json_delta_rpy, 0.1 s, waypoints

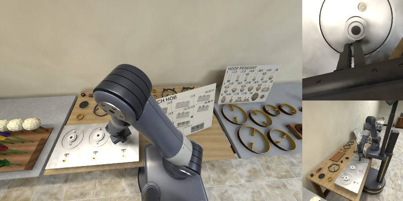R 218 309 79, 0 0 -100, 50 -86 0, 8. Base. Camera 13 149 778, 59 -5 -81, -9 -100 0

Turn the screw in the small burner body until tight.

{"arm": {"position": {"x": -0.8, "y": 3.0, "z": -0.5}, "rotation": {"roll": -0.1, "pitch": 0.0, "yaw": -29.5}}, "base": {"forward": 0.6, "left": 0.1, "turn_left": 0.0}}
